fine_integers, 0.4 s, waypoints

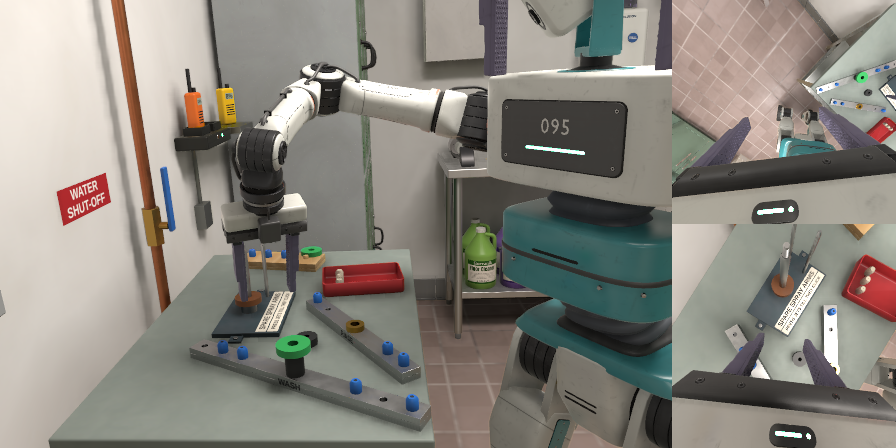R 474 -314 104, -7 -29 -95, -98 19 1, 73. L 381 206 455, 0 -1 -100, 29 -96 1, 128. Base. Camera 787 524 459, -46 -85 -27, -87 49 -6
47372,-31388,10394,18441,-22214,2732,7260,38123,20572,45525,31010,4635,-42,12800,0,0,0

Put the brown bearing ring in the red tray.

47229,-42102,7613,13931,-24516,2429,7260,38143,20558,45546,31018,4630,-42,12800,1,1,2
